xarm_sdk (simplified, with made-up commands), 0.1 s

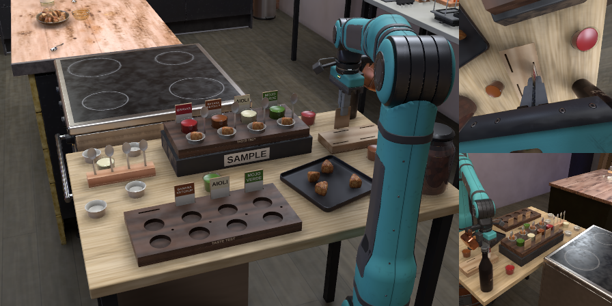R 571 -244 903, 0 0 -100, 99 -11 0, 3. Camera -599 651 1587, 79 -36 -50, -42 -91 0
arm.set_servo_cartesian([571.2, -244.4, 903.4, -179.8, 0.0, 83.8])
arm.set_gripper_position(21)

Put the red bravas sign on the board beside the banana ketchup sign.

arm.set_servo_cartesian([566.5, -225.2, 939.8, -179.7, -0.1, 86.1])
arm.set_gripper_position(36)
